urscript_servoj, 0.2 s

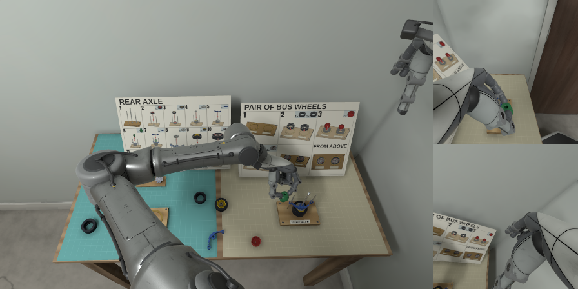R joints 106 35 -57 84 -108 100 -113, 605 47 554, 0 0 -100, 100 0 0, 104, tips 9 -10 133, 25 112 135, 7 113 135, -11 113 131. L joints 34 69 -44 125 100 -49 11, 474 179 195, -43 -38 -82, -67 74 2, 6, tips 17 -35 122, 18 -66 123, 7 -49 67, -11 -47 60. Torso joints 832. Base. Camera 80 224 908, 55 25 -80, 40 -92 -1
servoj([1.8434, 0.6143, -0.9880, 1.4621, -1.8864, 1.7495, -1.9717]) # right
rq_move(0) # right
set_thumb([0.009, -0.010, 0.133]) # right
set_index([0.025, 0.112, 0.135]) # right
set_middle([0.007, 0.113, 0.135]) # right
set_ring([-0.011, 0.113, 0.131]) # right
servoj([0.5886, 1.2087, -0.7671, 2.1796, 1.7426, -0.8514, 0.1872]) # left
rq_move(240) # left
set_thumb([0.017, -0.035, 0.122]) # left
set_index([0.018, -0.066, 0.123]) # left
set_middle([0.007, -0.049, 0.067]) # left
set_ring([-0.011, -0.047, 0.060]) # left
set_torso([0.832])
set_base([0.000, 0.000, 0.0000])

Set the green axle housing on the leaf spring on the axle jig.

servoj([0.6026, 1.1527, -0.8227, 2.2451, 1.3718, -0.7548, 0.6263]) # left
rq_move(255) # left
set_thumb([0.017, -0.043, 0.120]) # left
set_index([0.020, -0.059, 0.120]) # left
set_base([0.000, 0.000, -0.0001])
